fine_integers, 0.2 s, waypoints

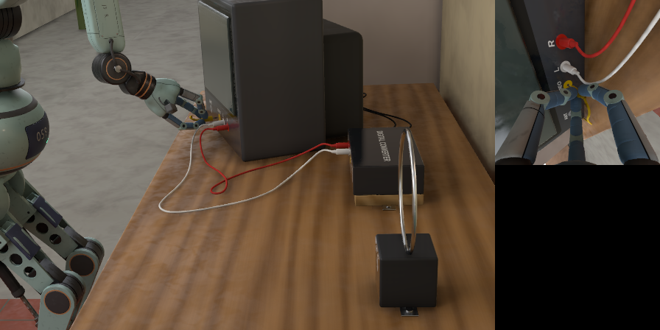R 482 -64 61, 71 38 -60, -71 30 -64, 5, tips 0 -9 144, 11 3 146, -11 3 146. Base. Camera 765 -1733 569, -10 93 -35, 99 8 -6
48245,-6429,6121,-14476,16869,-2372,535,0,-886,14436,1134,342,14579,-1082,333,14569,0,0,0

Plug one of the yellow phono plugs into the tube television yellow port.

48546,-6029,5921,-14475,16870,-2382,0,0,-835,14438,437,305,14325,-460,282,14320,4,-14,0
